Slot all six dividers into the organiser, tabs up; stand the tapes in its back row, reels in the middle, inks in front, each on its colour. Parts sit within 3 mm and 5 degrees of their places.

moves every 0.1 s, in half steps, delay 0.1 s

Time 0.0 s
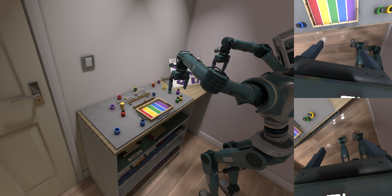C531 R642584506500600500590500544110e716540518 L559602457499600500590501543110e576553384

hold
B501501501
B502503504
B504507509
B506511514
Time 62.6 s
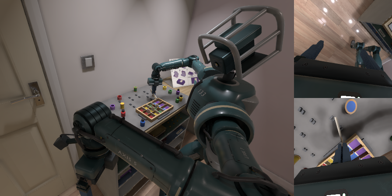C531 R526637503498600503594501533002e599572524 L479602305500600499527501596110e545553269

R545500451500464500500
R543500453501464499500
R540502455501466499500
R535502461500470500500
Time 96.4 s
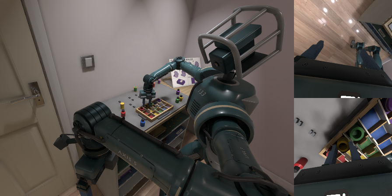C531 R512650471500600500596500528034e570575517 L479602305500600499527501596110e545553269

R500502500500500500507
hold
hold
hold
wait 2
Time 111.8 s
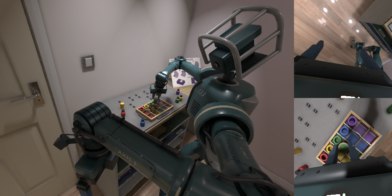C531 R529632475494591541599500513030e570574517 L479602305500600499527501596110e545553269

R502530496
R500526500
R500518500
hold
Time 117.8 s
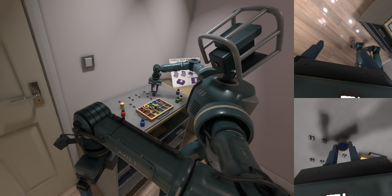C531 R529648529500600500597500475030e603579525 L479602305500600499527501596110e545553269

R504478486
R506454468
R510436445
R514440423
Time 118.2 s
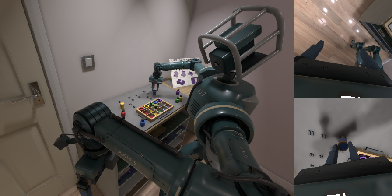C531 R529641524500600501597500475030e604578525 L479602305500600499527501596110e545553269

R517458409499498499500
R519478405
R519492405
R518500403
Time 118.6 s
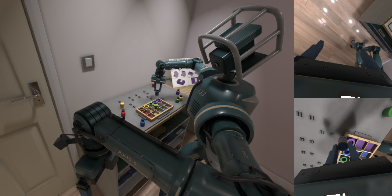C531 R533633504500600501597500476030e606577525 L479602305500600499527501596110e545553269

R517502406
R515500419500498500500
R512500435e476490497
R509502457e479490498
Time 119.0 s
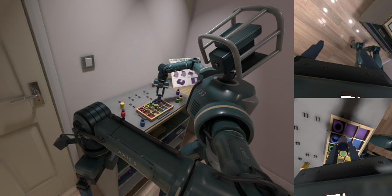C531 R537633485500600501597500477030e602577525 L479602305500600499527501596110e545553269

R504506475e490500501
R502520490e494508500
R500530497e497506500
R500526500
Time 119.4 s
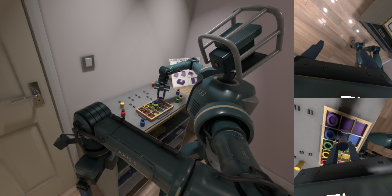C531 R538636480500600501597500477030e599576525 L479602305500600499527501596110e545553269

R500516500
R499508501
hold
R500500500
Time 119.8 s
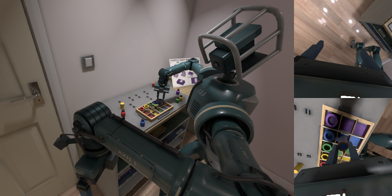C531 R538639480500600500597500477030e599577525 L479602305500600499527501596110e545553269

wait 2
R501504501
R500512503
R499522501
R500528500
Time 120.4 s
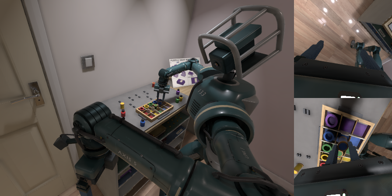C531 R538640481500600500597500477030e599577525 L479602305500600499527501596110e545553269

R500528500
R500522500
R500514500
R500506500500500500510
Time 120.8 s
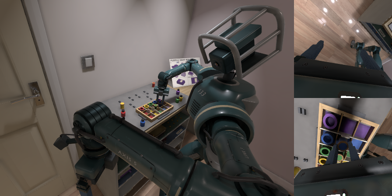C531 R538646481500600500597500477030e598579524 L479602305500600499527501596110e545553269

R500502500500500500507
hold
hold
hold
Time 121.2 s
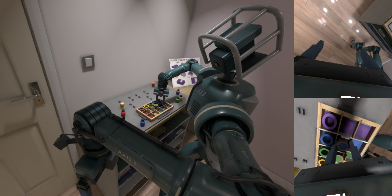C531 R538647481500600500597500477037e598579524 L479602305500600499527501596110e545553269

hold
R500486500
R501474501
R501474507
R500482518501498499500
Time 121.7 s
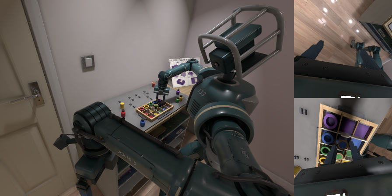C531 R538643481500600500597500477037e598578525 L479602305500600499527501596110e545553269

R502490544504492499500
R505496571507488499509
R508500595509484498500
R507500609510482499500
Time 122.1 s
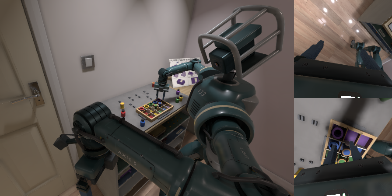C531 R539641493501600504599500483043e604578525 L479602305500600499527501596110e545553269

R507500615511482501500
R507500615513480499500
R508500614513480499500
R507500612513480499500
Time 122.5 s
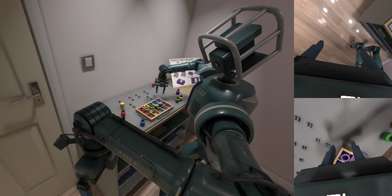C531 R540641517500599512600500497046e613578524 L479602305500600499527501596110e545553269

R507500615513480499500
R505500616511482501500
R506500614513482502500
R506500614513480502500
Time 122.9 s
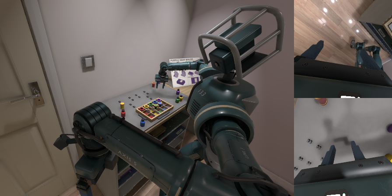C531 R542641543498598521599500511046e617578523 L479602305500600499527501596110e545553269

R504498612513480502500
R504500612511480503500
R504500612511480503500
R503498613512482505500
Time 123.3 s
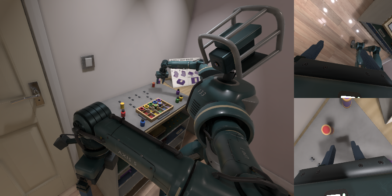C531 R543641570492595529596500528046e616579524 L479602305500600499527501596110e545553269

R503498611512482505500
R503498608512482505500e462496505 Le499500501
R501500594511484503500
R499498574508488503500
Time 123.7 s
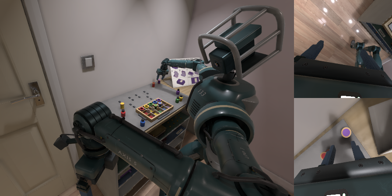C531 R544641591486593534592500538046e610579524 L479602305500600499527501596110e545553269

R499508544506492503500
R498512521504496502500
R498508507
hold
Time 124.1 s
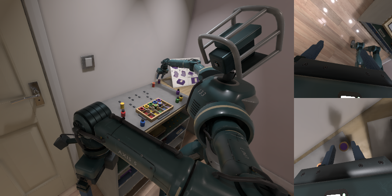C531 R544643600483591537590500543046e604579525 L479602305500600499527501596110e545553269

hold
R500510500
R500520503
R499520501
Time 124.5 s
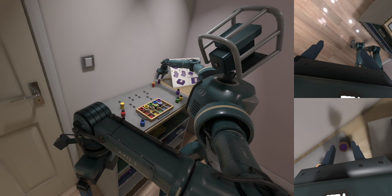C531 R544644600483591537590500543046e603580525 L479602305500600499527501596110e545553269

R499516499
hold
R500502500
hold
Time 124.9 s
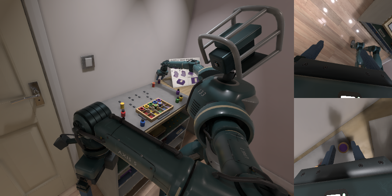C531 R544647600483591537590500543046e603581525 L479602305500600499527501596110e545553269

R500500500500500500460
R500500500500500500460
R500500500500500500460
R500500500500500500465
hold
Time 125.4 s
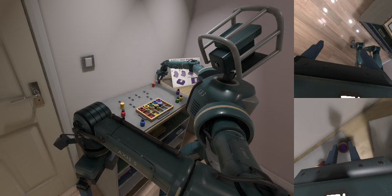C531 R544647600483591537590500543031e602581525 L479602305500600499527501596110e545553269

hold
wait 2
R499488493
R500472482500502500500
R501450456500506500500
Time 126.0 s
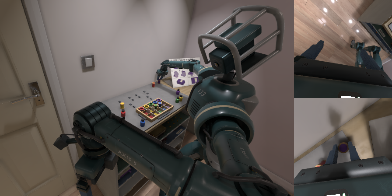C531 R544645599483591537590500543030e603580525 L479602305500600499527501596110e545553269

R502438431500510500500
R503452408499512501500
R502476395497514500500
R501492391499514499500
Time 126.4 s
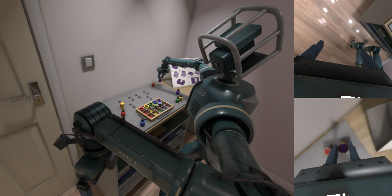C531 R544634583485591538593500536030e616578524 L479602305500600499527501596110e545553269

R501498388499516499500
R504502388499516499500
R503504387499516499500
R501502388497514500500
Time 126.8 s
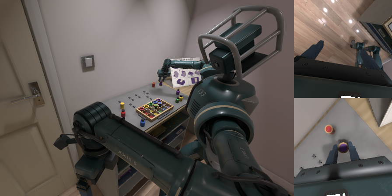C531 R545634556490591540597500523030e625578522 L479602305500600499527501596110e545553269

R503502387497514500500
R504502388499516499500
R501502388499516499500
R501502388499514499500
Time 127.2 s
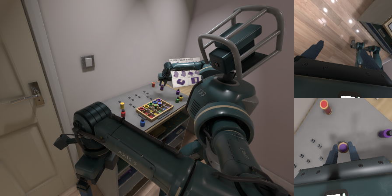C531 R545634535494591541599500514030e624578522 L479602305500600499527501596110e545553269

R501502388499514499500
R503502390499516499500
R503502390499516499500e430494509 Le500500500
R501500397499514499500e422490506
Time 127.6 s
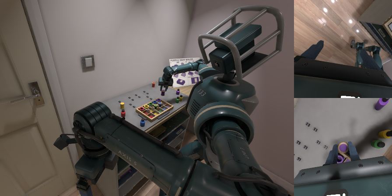C531 R546634510499591541600500503030e615578524 L479602305500600499527501596110e545553269

R500500408500512500500
R502510431499510499500
R501518456
R500520479499504501500
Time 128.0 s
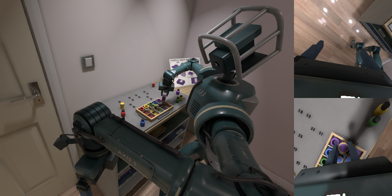C531 R546635493502591540600500495030e599577525 L479602305500600499527501596110e545553269

R499516493
R501510499500500500500
hold
hold
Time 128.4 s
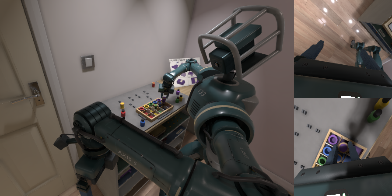C531 R547638491502591540600500494030e596578524 L479602305500600499527501596110e545553269

hold
R499506501
R499512501
R500522500
R501530499
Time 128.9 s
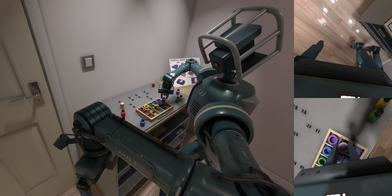C531 R546641491503591540600500494030e595579524 L479602305500600499527501596110e545553269

R500528500
R500522500
R500514500
R500506500500500500510
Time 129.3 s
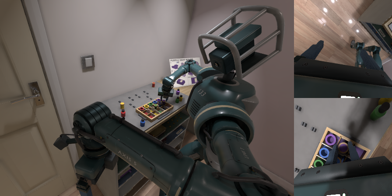C531 R546646491502591540600500494030e594581524 L479602305500600499527501596110e545553269

R500502500500500500507
hold
hold
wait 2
R500486503
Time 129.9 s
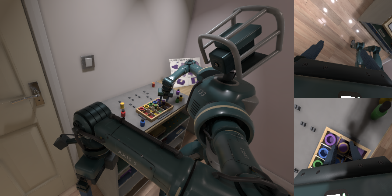C531 R546646491502591540600500494037e594581524 L479602305500600499527501596110e545553269

R500470506
R495466521499498501500
R491470543497494500509
R487484572496492498500
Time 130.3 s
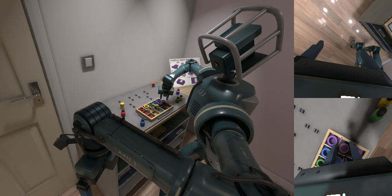C531 R546641493502592540600501494037e597579524 L479602305500600499527501596110e545553269

R480494594496490501500
R478500606496488501500
R479502611494488500500
R477502612494488500500
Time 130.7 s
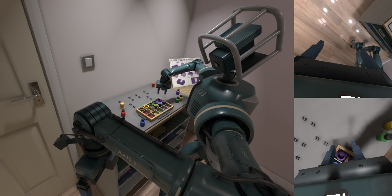C531 R542639512499593537600500502046e610578524 L479602305500600499527501596110e545553269

R476500611497486500500
R478500609497486500500
R478500609496488501500
R478500609496488501500
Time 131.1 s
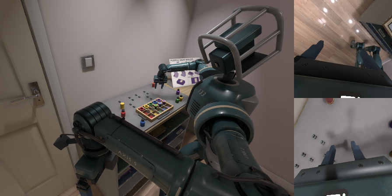C531 R537639536497594533599500511046e614578524 L479602305500600499527501596110e545553269

R476502611496486498500
R475502609496486498500e457492504 Le500500500
R476502605497488500500
R479504590499490501500
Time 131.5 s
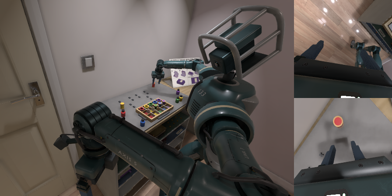C531 R532639560494596529598500520046e608578525 L479602305500600499527501596110e545553269

R484516571497492500500
R488518546499494499500
R493518519500496500500
R497510506
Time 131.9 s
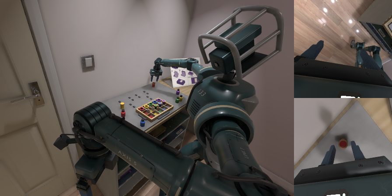C531 R529642576493596526597500526046e598578524 L479602305500600499527501596110e545553269

hold
hold
hold
hold
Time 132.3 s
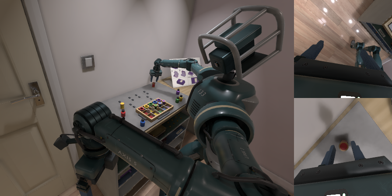C531 R528643577492596526596500527046e597579524 L479602305500600499527501596110e545553269

R500510500
R499520501
R499522501
R500516500
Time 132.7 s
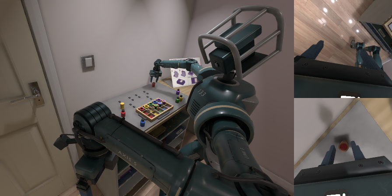C531 R528645577492596526596500527046e596579524 L479602305500600499527501596110e545553269

hold
R500502500
R500500500500500500460
R500500500500500500460
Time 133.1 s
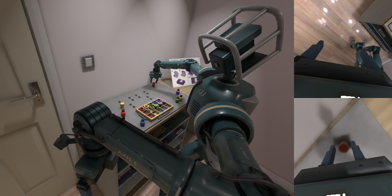C531 R528647577492596526596500527046e596580524 L479602305500600499527501596110e545553269

R500500500500500500460
R500500500500500500462
hold
hold
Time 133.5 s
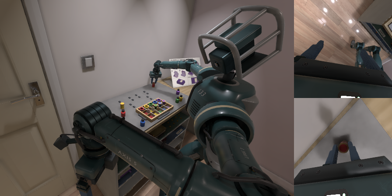C531 R528647577492596526596500527031e596580524 L479602305500600499527501596110e545553269

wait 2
R500488494
R498474483
R495452462
R490436439
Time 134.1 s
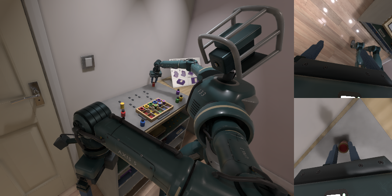C531 R528645575492596526596500527030e598579524 L479602305500600499527501596110e545553269

R487440417
R486460404
R487482399
R485496397
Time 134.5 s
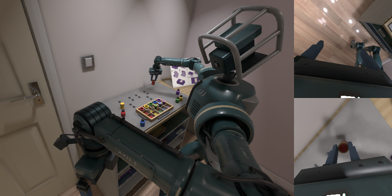C531 R526633559492596527596500527030e603577525 L479602305500600499527501596110e545553269

R485500397
R485500397
R487502396499498499500e479492498
R485502394e472490499
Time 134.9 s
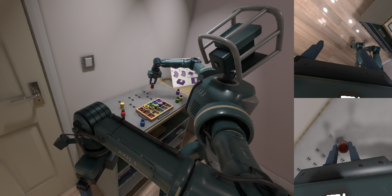C531 R523632536492596527596501527030e603577525 L479602305500600499527501596110e545553269

R484500396e466492498
R485500397
R485500397
R485500397
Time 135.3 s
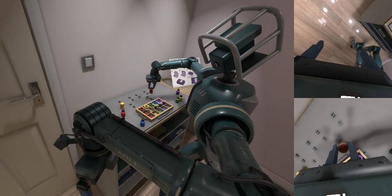C531 R520632513492596527596500528030e595575524 L479602305500600499527501596110e545553269

R485500397
R485500397
R485500397e425492476
R485500397e422490471
